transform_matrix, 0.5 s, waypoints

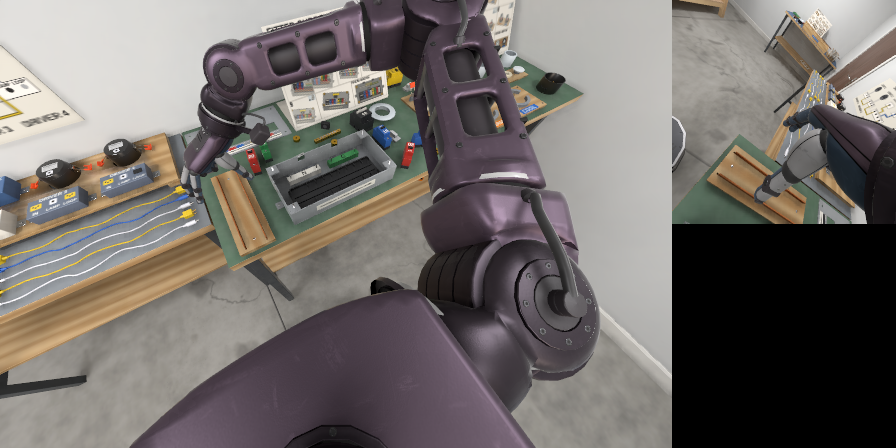R 446 19 1081, 0 0 -100, 0 100 0, 81, tips 13 -11 103, 20 89 104, 5 90 105, -8 34 56, -18 32 50. Base. Camera 107 -34 1428, 41 -23 -88, -50 -87 0
matrix: -1.000 -0.001 -0.001 0.446 -0.001 1.000 0.002 0.019 0.001 0.002 -1.000 1.081; gripper: 0.081; thumb: 0.013 -0.011 0.103; index: 0.020 0.089 0.104; middle: 0.005 0.090 0.105; ring: -0.008 0.034 0.056; little: -0.018 0.032 0.050
base: 0.000 0.000 0.000

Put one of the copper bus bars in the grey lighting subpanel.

matrix: -1.000 -0.001 -0.001 0.446 -0.001 1.000 0.002 0.020 0.001 0.002 -1.000 1.032; thumb: 0.013 -0.010 0.103; ring: -0.009 0.034 0.056; little: -0.017 0.032 0.050
